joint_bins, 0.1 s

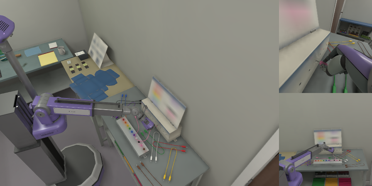R joints 16 79 191 151 39 -96, 822 -252 77, 46 14 -87, 29 -96 0, 0, tips 18 42 122, 17 63 122, 7 33 70, -8 29 64, -17 31 56. Torso joints 697. Base. Camera 440 -1114 1392, 21 68 -70, 95 -32 -3

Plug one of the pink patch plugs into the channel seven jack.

128 128 127 128 128 128 0 128 128 128 128 128 128 128 128 128 128 128 128 128 128 128 128 128 128 128
